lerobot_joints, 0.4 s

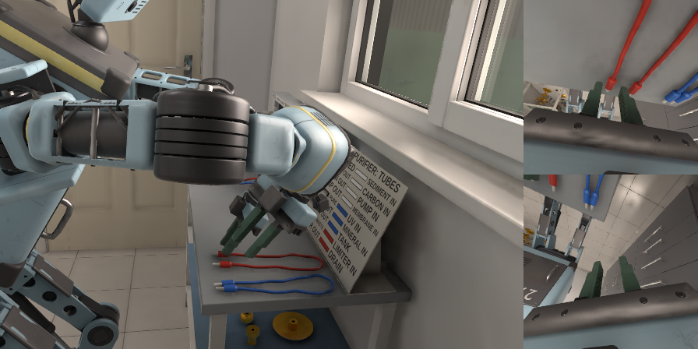R joints 137 47 -117 99 -54 99 10, 409 -277 153, -59 2 -81, 47 -81 -36, 28. L joints 116 -6 -109 67 -57 83 63, 409 -74 31, -50 2 -87, -5 -100 0, 28. Torso joints 368. Base. Camera 271 -914 524, 22 91 -35, 98 -21 8
{"right_j1.pos": 136.9, "right_j2.pos": 47.4, "right_j3.pos": -116.9, "right_j4.pos": 98.7, "right_j5.pos": -53.6, "right_j6.pos": 99.2, "right_j7.pos": 10.0, "right_grip.pos": 26, "left_j1.pos": 116.3, "left_j2.pos": -5.7, "left_j3.pos": -109.4, "left_j4.pos": 67.1, "left_j5.pos": -57.5, "left_j6.pos": 83.1, "left_j7.pos": 63.3, "left_grip.pos": 26, "t1.pos": 368.1, "forward.pos": 0.0, "left.pos": 0.0, "turn_left.pos": 0.0}

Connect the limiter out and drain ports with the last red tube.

{"right_j1.pos": 136.9, "right_j2.pos": 47.3, "right_j3.pos": -116.9, "right_j4.pos": 98.5, "right_j5.pos": -53.6, "right_j6.pos": 99.3, "right_j7.pos": 9.8, "right_grip.pos": 26, "left_j1.pos": 114.2, "left_j2.pos": -7.3, "left_j3.pos": -110.4, "left_j4.pos": 64.1, "left_j5.pos": -58.8, "left_j6.pos": 83.7, "left_j7.pos": 59.4, "left_grip.pos": 26, "t1.pos": 368.1, "forward.pos": 0.0, "left.pos": 0.1, "turn_left.pos": 0.0}
